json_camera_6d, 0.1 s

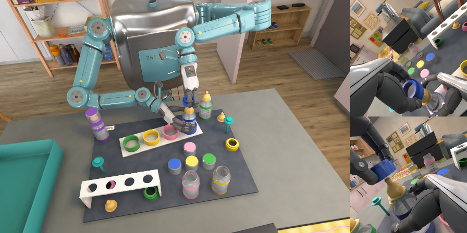R 64 8 886, 96 14 23, 6 72 -69, 77, tips 15 1 125, 21 93 125, 4 93 125. L 53 -63 815, 4 69 72, -25 -69 67, 43, tips 16 -16 124, 20 -74 125, 4 -74 125. Base. Camera 734, -5 -69 -72
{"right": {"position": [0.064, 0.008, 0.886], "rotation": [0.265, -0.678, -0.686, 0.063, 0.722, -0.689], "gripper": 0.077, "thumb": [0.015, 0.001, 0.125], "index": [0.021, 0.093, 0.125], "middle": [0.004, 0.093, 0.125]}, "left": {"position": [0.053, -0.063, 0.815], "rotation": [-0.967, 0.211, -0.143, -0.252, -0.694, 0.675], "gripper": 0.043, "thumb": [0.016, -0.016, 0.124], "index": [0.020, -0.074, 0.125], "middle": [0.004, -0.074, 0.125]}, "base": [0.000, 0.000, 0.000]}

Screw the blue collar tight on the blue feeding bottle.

{"right": {"position": [0.085, 0.013, 0.895], "rotation": [0.162, -0.689, -0.706, 0.064, 0.722, -0.689], "gripper": 0.077, "thumb": [0.016, 0.001, 0.125], "index": [0.021, 0.092, 0.126], "middle": [0.004, 0.093, 0.125]}, "left": {"position": [0.053, -0.063, 0.815], "rotation": [-0.967, 0.211, -0.144, -0.252, -0.693, 0.675], "gripper": 0.028, "thumb": [0.020, -0.063, 0.107], "index": [0.020, -0.044, 0.115], "middle": [0.005, -0.057, 0.119]}, "base": [0.000, 0.000, 0.000]}
